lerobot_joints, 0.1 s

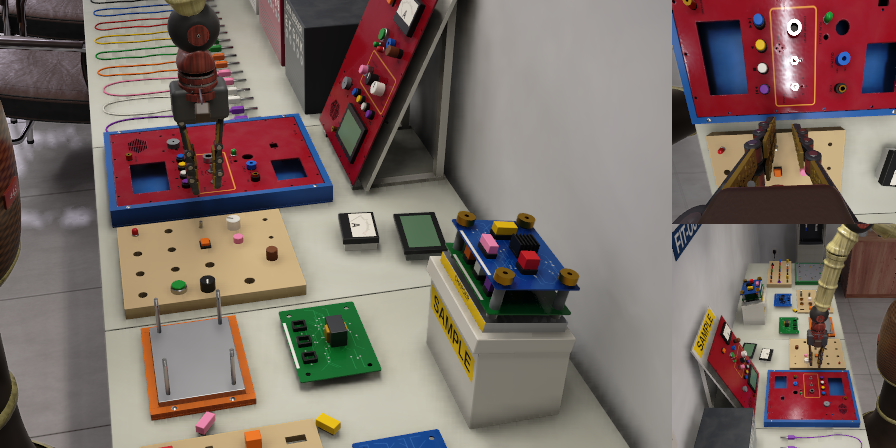R joints -21 38 26 106 2 10 -86, 479 173 905, 0 1 -100, 97 26 0, 25. Torso joints 414. Base. Camera 736 -1279 1744, -2 84 -54, 100 3 1
{"j1.pos": -20.8, "j2.pos": 38.0, "j3.pos": 25.5, "j4.pos": 105.7, "j5.pos": 2.1, "j6.pos": 10.2, "j7.pos": -86.3, "grip.pos": 19, "t1.pos": 413.7, "forward.pos": 0.0, "left.pos": 0.0, "turn_left.pos": 0.0}

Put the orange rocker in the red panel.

{"j1.pos": -14.7, "j2.pos": 37.2, "j3.pos": 26.4, "j4.pos": 106.9, "j5.pos": 0.9, "j6.pos": 9.1, "j7.pos": -91.2, "grip.pos": 19, "t1.pos": 413.7, "forward.pos": -0.2, "left.pos": 0.0, "turn_left.pos": 0.0}
